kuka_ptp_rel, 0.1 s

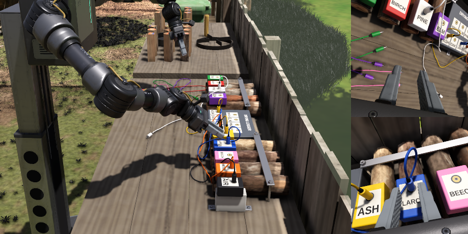R joints 57 38 -91 97 -3 -57 -87, 654 -218 992, 81 3 -59, 3 -100 0, 27. L joints 62 76 -65 108 -62 4 -49, 490 423 1104, 31 -39 -87, 12 -89 44, 27. Torso joints 917. Base. Camera 589 -1634 1701, -6 91 -42, 100 7 0

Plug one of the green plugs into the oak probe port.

R: PTP_REL {A1 -0.05, A2 2.19, A3 2.89, A4 4.25, A5 -5.91, A6 -0.96, A7 3.12}
L: PTP_REL {A1 -0.51, A2 -0.56, A3 0.12, A4 -1.15, A5 -0.31, A6 -0.18, A7 5.02}
